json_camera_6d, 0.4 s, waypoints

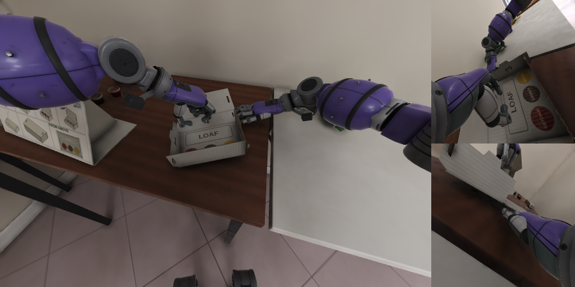R 147 -65 581, -24 59 77, -95 -31 -6, 30, tips 56 104 75, 27 144 97, 4 153 102, -18 145 97. L -54 -59 424, 5 58 81, -94 31 -16, 14, tips 17 -27 106, 17 -68 108, 6 -44 74, -10 -40 66. Base. Head -5 50. Camera 1173, 0 -64 -77
{"right": {"position": [0.147, -0.065, 0.581], "rotation": [-0.199, 0.748, -0.634, -0.949, -0.307, -0.064], "gripper": 0.030, "thumb": [0.056, 0.104, 0.075], "index": [0.027, 0.144, 0.097], "middle": [0.004, 0.153, 0.102], "ring": [-0.018, 0.145, 0.097]}, "left": {"position": [-0.054, -0.059, 0.424], "rotation": [0.340, 0.756, -0.560, -0.939, 0.306, -0.158], "gripper": 0.014, "thumb": [0.017, -0.027, 0.106], "index": [0.017, -0.068, 0.108], "middle": [0.006, -0.044, 0.074], "ring": [-0.010, -0.040, 0.066]}, "base": [0.000, 0.000, 0.000], "head": [-0.088, 0.872]}

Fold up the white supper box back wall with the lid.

{"right": {"position": [0.148, -0.065, 0.581], "rotation": [-0.199, 0.747, -0.634, -0.949, -0.308, -0.064], "gripper": 0.030, "thumb": [0.056, 0.104, 0.075], "index": [0.027, 0.144, 0.097], "middle": [0.004, 0.152, 0.102], "ring": [-0.018, 0.145, 0.097]}, "left": {"position": [-0.001, -0.020, 0.473], "rotation": [0.367, 0.710, -0.601, -0.930, 0.281, -0.236], "gripper": 0.014, "thumb": [0.018, -0.026, 0.106], "index": [0.017, -0.068, 0.108], "middle": [0.006, -0.044, 0.074], "ring": [-0.010, -0.041, 0.066]}, "base": [0.000, 0.000, 0.000], "head": [-0.088, 0.872]}
